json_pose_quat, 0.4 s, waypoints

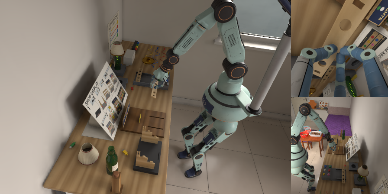R 446 -107 162, 34 -10 -94, 87 -35 35, 3, tips 0 -12 146, 6 6 144, -5 6 145. Base. Camera 793 870 971, -22 -72 -66, -97 22 9
{"arm": {"position": [0.446, -0.107, 0.162], "rotation": [0.138, 0.814, 0.553, 0.114], "gripper": 0.003, "thumb": [0.000, -0.012, 0.146], "index": [0.006, 0.006, 0.144], "middle": [-0.005, 0.006, 0.145]}, "base": [0.000, 0.000, 0.000]}

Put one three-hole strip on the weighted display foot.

{"arm": {"position": [0.453, 0.038, 0.170], "rotation": [0.069, 0.817, 0.556, 0.139], "gripper": 0.000, "thumb": [0.000, 0.003, 0.138], "index": [-0.006, -0.003, 0.135], "middle": [0.009, -0.005, 0.134]}}
